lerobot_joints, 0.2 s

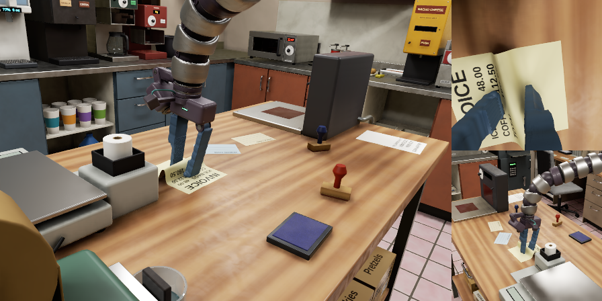R joints 13 31 13 4 5 21 63, 658 -367 13, 12 -3 -99, 96 -23 13, 34. Torso joints 376. Camera 267 313 361, 34 -87 -36, -92 -39 7
{"j1.pos": 12.9, "j2.pos": 31.2, "j3.pos": 12.8, "j4.pos": 4.1, "j5.pos": 5.3, "j6.pos": 21.3, "j7.pos": 63.3, "grip.pos": 29, "t1.pos": 375.8}

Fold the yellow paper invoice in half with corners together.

{"j1.pos": 12.8, "j2.pos": 30.7, "j3.pos": 13.0, "j4.pos": 5.4, "j5.pos": 5.5, "j6.pos": 19.6, "j7.pos": 62.3, "grip.pos": 27, "t1.pos": 375.4}
